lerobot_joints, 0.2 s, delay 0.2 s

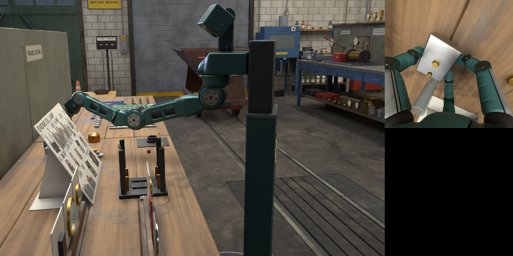R joints -3 66 47 13 -65 164, 768 62 38, 18 6 -98, -93 -31 -19, 51, tips 0 -59 152, 18 11 155, -19 11 155. Torso joints 467. Base. Camera -217 1521 517, 24 -94 -23, -97 -24 -1
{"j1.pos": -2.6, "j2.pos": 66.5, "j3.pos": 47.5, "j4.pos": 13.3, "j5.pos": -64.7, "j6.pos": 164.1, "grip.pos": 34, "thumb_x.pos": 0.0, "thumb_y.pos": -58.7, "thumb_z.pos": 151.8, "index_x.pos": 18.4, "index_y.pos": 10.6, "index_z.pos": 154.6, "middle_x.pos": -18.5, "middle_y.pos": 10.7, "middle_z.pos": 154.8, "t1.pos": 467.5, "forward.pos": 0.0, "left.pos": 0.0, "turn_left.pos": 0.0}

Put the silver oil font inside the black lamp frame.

{"j1.pos": 0.9, "j2.pos": 61.3, "j3.pos": 62.6, "j4.pos": 14.5, "j5.pos": -77.2, "j6.pos": 163.7, "grip.pos": 24, "thumb_x.pos": 0.0, "thumb_y.pos": -23.5, "thumb_z.pos": 145.9, "index_x.pos": 0.8, "index_y.pos": 0.9, "index_z.pos": 145.6, "middle_x.pos": -1.8, "middle_y.pos": 0.9, "middle_z.pos": 145.9, "t1.pos": 467.7, "forward.pos": -0.1, "left.pos": 0.0, "turn_left.pos": 0.0}
